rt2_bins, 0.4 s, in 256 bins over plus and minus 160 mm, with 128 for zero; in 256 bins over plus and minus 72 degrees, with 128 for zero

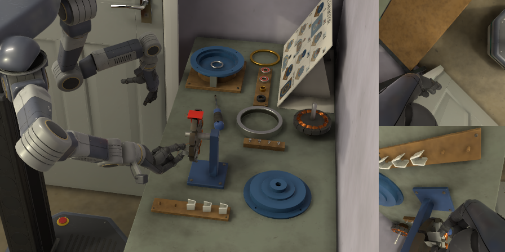R 462 -108 933, 75 65 11, -1 18 -98, 7, tips 15 31 124, 16 60 125, 7 45 63, -10 43 57, -22 41 52. L 188 422 743, -71 19 -68, -69 1 72, 96, tips 15 12 123, 21 -106 124, 4 -106 125, -12 -107 122, -28 -104 102. Base. Camera 719 -1451 2082, -14 78 -61, 99 17 0

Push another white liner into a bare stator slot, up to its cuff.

0 128 128 128 128 128 128 237 127 120 130 127 136 130 128 128 128 128 128 128 128 128 128 128 128 128 128 128 128 0 128 128 128 128 128 128 128 128 128 128 128 128 128 128 128 128 128 128
